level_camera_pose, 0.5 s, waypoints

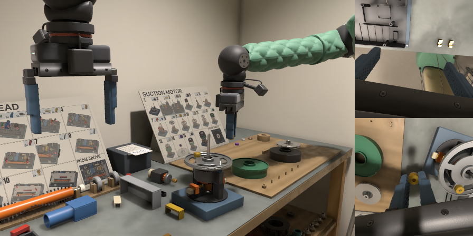R 158 207 866, 0 100 0, -39 0 -92, 17. L -164 98 488, 0 100 0, 79 0 62, 110. Base. Camera 1204, 0 18 98, 100 -1 0
R539552466500600500461500408017 L459524372500600500579500562110 B500500500

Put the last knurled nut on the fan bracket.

R528547436500600500515500401000 L459525372
